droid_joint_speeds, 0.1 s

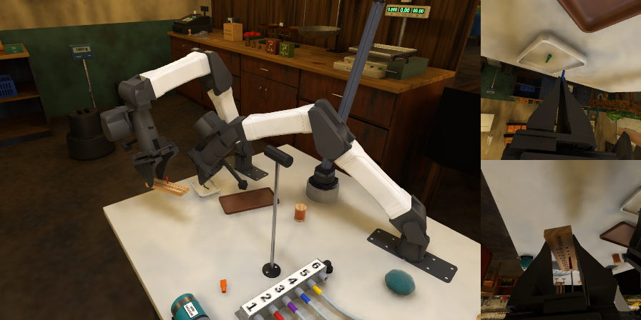R joints -2 21 81 81 65 -107, 427 -279 914, -3 42 -91, -97 -24 -7, 34. L joints 69 51 57 30 87 -4, 269 -273 842, 18 -65 -74, 96 26 1, 3. Camera 774 436 1394, -60 -64 -48, -72 69 -1

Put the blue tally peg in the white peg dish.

[0.00, 0.00, 0.00, 0.00, 0.00, 0.00, 0.68, 0.00, 0.05, 0.10, -0.05, -0.03, 0.01, 0.81]
